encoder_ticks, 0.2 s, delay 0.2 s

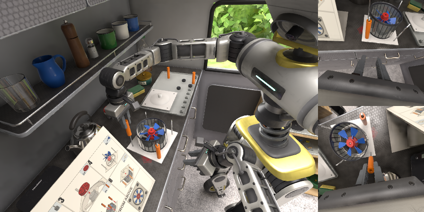R joints 84 31 -80 80 83 -95 -95, 519 -158 1021, 0 0 -100, 59 81 0, 17. L joints 53 38 -97 138 10 -67 61, 306 -3 930, 48 -51 -71, -73 -68 0, 30. Torso joints 477. Base. Camera 441 306 1491, -10 -74 -66, -98 20 -8
2999,2403,1135,2963,2996,962,965,17,2649,2479,944,3615,2162,1281,2744,30,477,0,0,2048

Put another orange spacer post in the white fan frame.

2938,2399,1117,2952,2953,1022,957,0,2649,2479,944,3615,2162,1281,2744,30,477,0,0,2048
